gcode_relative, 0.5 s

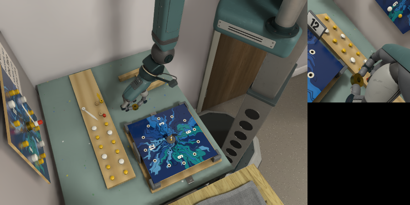R 257 467 86, 4 3 -100, 39 92 4, 10, tips 18 30 106, 18 65 108, 6 44 65. Base. Camera -119 861 840, 35 -48 -80, -81 -59 -1

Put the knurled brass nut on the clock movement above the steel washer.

G91 G1 X-113.7 Y6.5 Z1.5 A0.6 B1.8 C10.5 S6.2
